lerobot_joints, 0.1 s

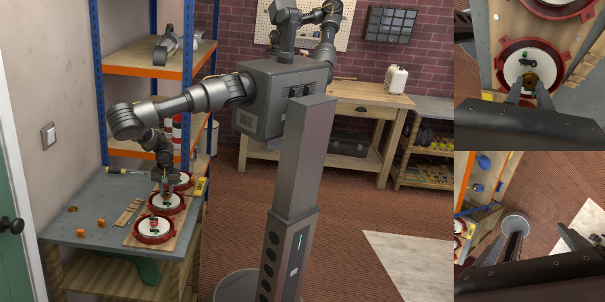R joints -29 137 39 127 -64 31 162, 411 -343 452, 0 0 -100, 0 -100 0, 110. L joints 50 78 -101 128 -41 -34 -104, 254 403 75, 10 -10 -99, 72 69 0, 28. Torso joints 921. Base. Camera -910 1109 949, 67 -60 -44, -63 -77 7
{"right_j1.pos": -29.0, "right_j2.pos": 137.1, "right_j3.pos": 39.4, "right_j4.pos": 126.7, "right_j5.pos": -63.6, "right_j6.pos": 31.0, "right_j7.pos": 161.9, "right_grip.pos": 100, "left_j1.pos": 49.7, "left_j2.pos": 78.2, "left_j3.pos": -101.3, "left_j4.pos": 128.5, "left_j5.pos": -40.7, "left_j6.pos": -34.3, "left_j7.pos": -103.7, "left_grip.pos": 25, "t1.pos": 921.4, "forward.pos": 0.0, "left.pos": 0.0, "turn_left.pos": 0.0}

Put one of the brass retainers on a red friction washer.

{"right_j1.pos": -29.0, "right_j2.pos": 137.1, "right_j3.pos": 39.4, "right_j4.pos": 126.7, "right_j5.pos": -63.6, "right_j6.pos": 31.0, "right_j7.pos": 161.9, "right_grip.pos": 100, "left_j1.pos": 49.7, "left_j2.pos": 78.2, "left_j3.pos": -101.3, "left_j4.pos": 128.5, "left_j5.pos": -40.6, "left_j6.pos": -34.3, "left_j7.pos": -103.8, "left_grip.pos": 35, "t1.pos": 921.4, "forward.pos": -0.1, "left.pos": 0.0, "turn_left.pos": 0.0}
